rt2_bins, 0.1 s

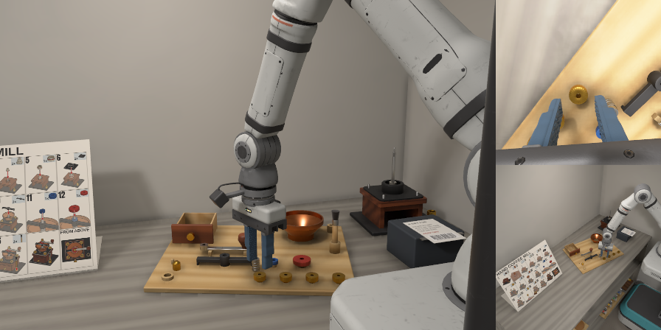R 458 223 63, 1 0 -100, 91 41 1, 37. Base. Camera -391 449 488, 94 -23 -26, -25 -97 -3

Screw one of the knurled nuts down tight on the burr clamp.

0 128 128 120 128 128 128 170 128 128 128
